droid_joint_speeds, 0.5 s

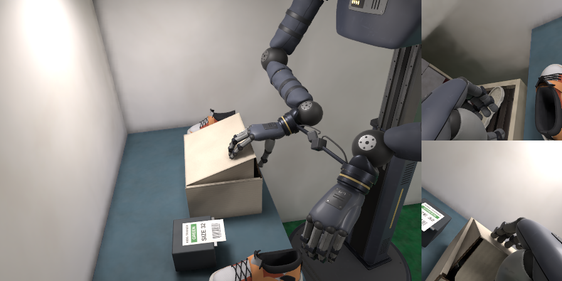R joints 29 13 -87 90 -36 -91 100, 468 -9 178, 47 -11 -88, 85 -20 48, 84, tips 14 -1 125, 21 99 125, 4 99 126, -13 96 122, -28 96 106. L joints 30 63 -71 108 2 -59 94, 480 340 190, 12 5 -99, -93 -34 -13, 26, tips 15 -26 124, 21 -68 125, 4 -68 125, -12 -67 122, -27 -69 109. Torso joints 930. Base. Camera 788 676 718, -25 -81 -53, -94 34 -8

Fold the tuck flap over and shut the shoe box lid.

[-0.03, 0.01, 0.05, 0.10, 0.19, -0.01, -0.09, 0.22, 0.002, 0.014, 0.003, 0.000, -0.008, 0.002, 0.000, -0.010, 0.000, 0.000, -0.005, 0.000, 0.000, -0.007, 0.003, 0.00, 0.00, 0.00, 0.00, 0.00, 0.00, 0.00, 0.72, 0.000, 0.000, 0.000, 0.000, 0.000, 0.000, 0.000, 0.000, 0.000, 0.000, 0.000, 0.000, 0.000, 0.000, 0.000, 0.000, 0.000, 0.000, 0.000]
